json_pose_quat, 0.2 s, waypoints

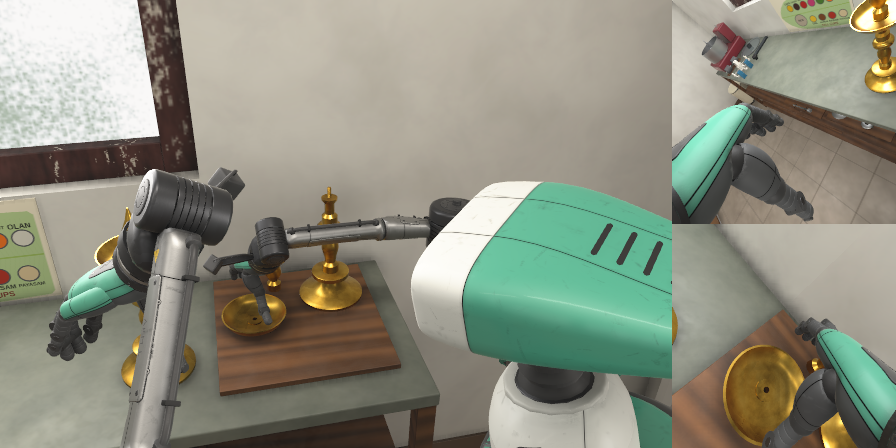R 640 -323 842, -1 -1 -100, 75 -66 0, 96, tips 13 -36 107, 21 129 107, 4 130 109, -13 130 105, -30 122 88. L 520 134 1137, 0 0 -100, -100 0 0, 96, tips 15 12 123, 21 -106 124, 4 -106 125, -13 -107 122, -28 -104 102. Base. Camera 143 514 1568, 31 -81 -50, -94 -35 -1
{"right": {"position": [0.640, -0.323, 0.842], "rotation": [0.005, 0.912, 0.410, -0.006], "gripper": 0.096, "thumb": [0.013, -0.036, 0.107], "index": [0.021, 0.129, 0.107], "middle": [0.004, 0.130, 0.109], "ring": [-0.013, 0.130, 0.105], "little": [-0.030, 0.122, 0.088]}, "left": {"position": [0.520, 0.134, 1.137], "rotation": [0.001, -0.707, 0.707, 0.002], "gripper": 0.096, "thumb": [0.015, 0.012, 0.123], "index": [0.021, -0.106, 0.124], "middle": [0.004, -0.106, 0.125], "ring": [-0.013, -0.107, 0.122], "little": [-0.028, -0.104, 0.102]}, "base": [0.000, 0.000, 0.000]}

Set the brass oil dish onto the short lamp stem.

{"right": {"position": [0.637, -0.319, 0.828], "rotation": [0.003, 0.911, 0.412, -0.004], "thumb": [0.014, -0.036, 0.107], "middle": [0.004, 0.129, 0.109], "little": [-0.030, 0.124, 0.085]}, "left": {"position": [0.520, 0.133, 1.137]}}
